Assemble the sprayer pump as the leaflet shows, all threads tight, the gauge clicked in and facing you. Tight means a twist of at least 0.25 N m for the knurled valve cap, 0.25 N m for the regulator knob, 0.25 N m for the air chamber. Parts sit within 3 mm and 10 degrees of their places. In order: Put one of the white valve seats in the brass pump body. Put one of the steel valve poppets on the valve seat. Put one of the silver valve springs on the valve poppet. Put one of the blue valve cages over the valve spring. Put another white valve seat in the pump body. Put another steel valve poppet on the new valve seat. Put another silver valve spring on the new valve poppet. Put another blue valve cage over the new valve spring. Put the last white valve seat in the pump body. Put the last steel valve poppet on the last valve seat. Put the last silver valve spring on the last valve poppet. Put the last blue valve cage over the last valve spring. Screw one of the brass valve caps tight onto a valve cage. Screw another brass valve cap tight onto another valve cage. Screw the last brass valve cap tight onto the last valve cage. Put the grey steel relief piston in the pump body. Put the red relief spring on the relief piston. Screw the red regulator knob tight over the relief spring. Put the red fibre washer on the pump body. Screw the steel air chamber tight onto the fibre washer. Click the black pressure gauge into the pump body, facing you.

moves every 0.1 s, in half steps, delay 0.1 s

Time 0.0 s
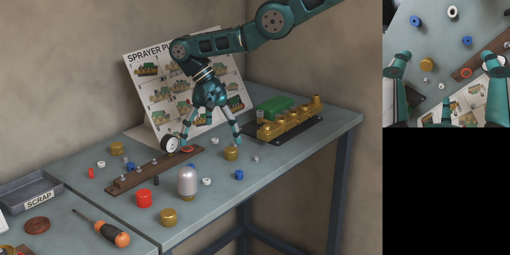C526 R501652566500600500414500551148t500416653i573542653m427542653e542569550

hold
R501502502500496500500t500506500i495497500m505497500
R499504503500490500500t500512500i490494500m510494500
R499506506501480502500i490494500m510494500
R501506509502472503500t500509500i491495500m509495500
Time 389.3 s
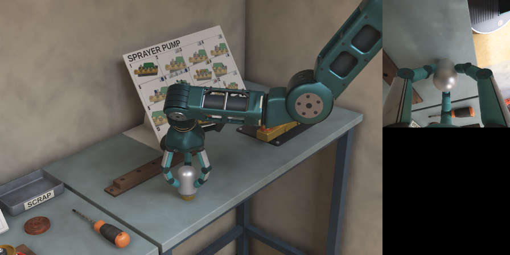C526 R485657519500600500492500400041t500471652i525514652m476514652e548594487

R531458535500496500500
R548462555500492500500
R561468568500490500500
R568474575500490500500
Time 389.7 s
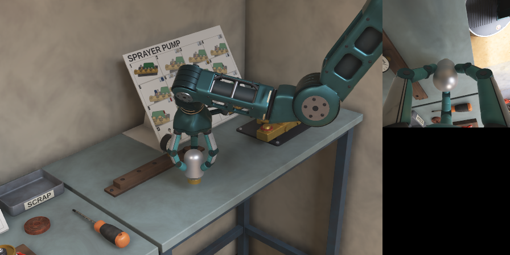C526 R493648529500600500496500400041t500471652i525514652m476514652e556598490

R568476578501488498500
R568476578501488498500
R568476578500490500500
R569476580500490500500
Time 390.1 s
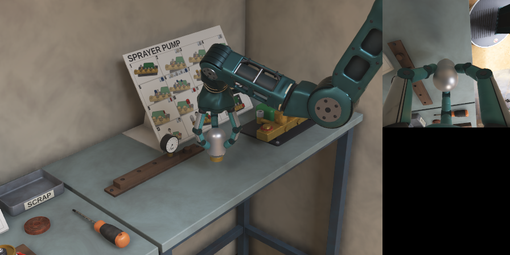C526 R508643546500600500505500400040t500471652i525514652m476514652e565600495

R569476580501488498500
R569476577501488498500
R569476577500490500500
R568474578502490501500
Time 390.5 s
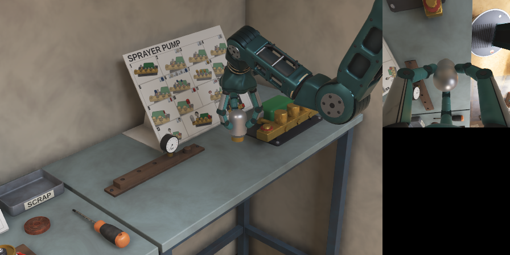C526 R524638563500600500513500401040t500471652i525514652m476514652e570600501

R568476578503488500500
R565480576501488498500
R563486569500490500500
R545496552500494500500
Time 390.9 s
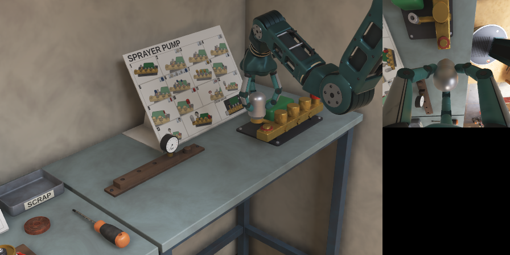C526 R538634580500600500522500402040t500471652i525514652m476514652e574598510

R527506530500496500500
R511504512
hold
hold
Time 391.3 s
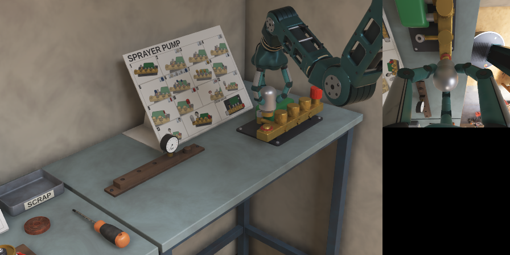C526 R544634586500600499525499403040t500471652i525514652m476514652e575597512

hold
R500518500
R502534501
R501534498
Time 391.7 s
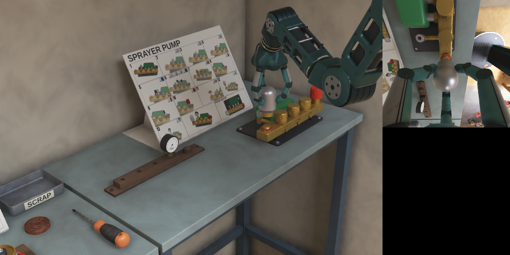C526 R543637585500600500524500403040t500471652i525514652m476514652e575598511

R500524500
R500518500
R500512500
R500508500
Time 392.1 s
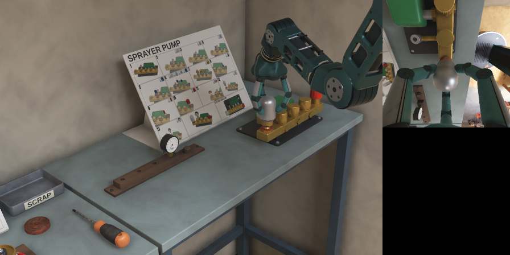C526 R544642585500600500524500403040t500471652i525514652m476514652e576598510

R501506498
R501504498
Ri483489492
hold
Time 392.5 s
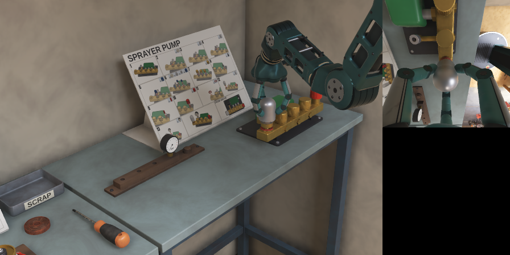C526 R543643586500600500524500403040t500471652i525514652m476514652e576598510

R500504500500500500500
hold
R501504498500508500500
R501504498498548499500
R500504497498592499500
R498504499498612499500
